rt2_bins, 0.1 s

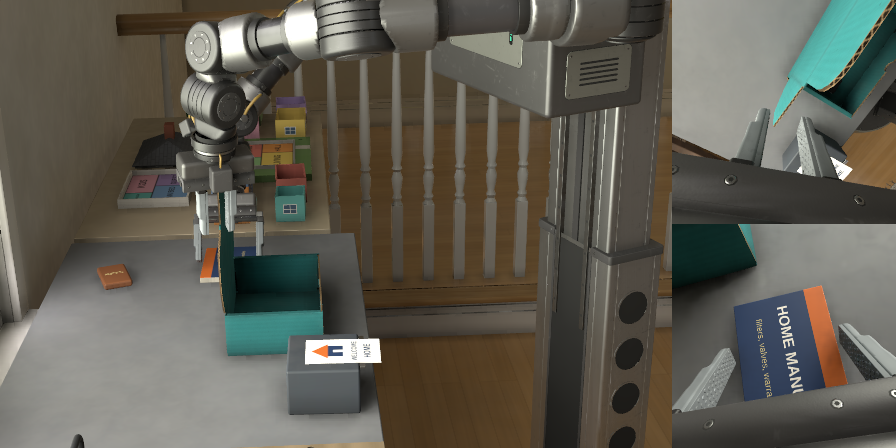R 440 -431 29, 24 57 -79, 92 -39 0, 108. L 577 -57 249, -1 -14 -99, -100 8 0, 30. Base. Camera 1052 1465 863, -38 -85 -36, -91 42 -3

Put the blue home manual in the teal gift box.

0 128 128 126 128 128 128 5 128 128 128 128 128 128 186 128 128 128
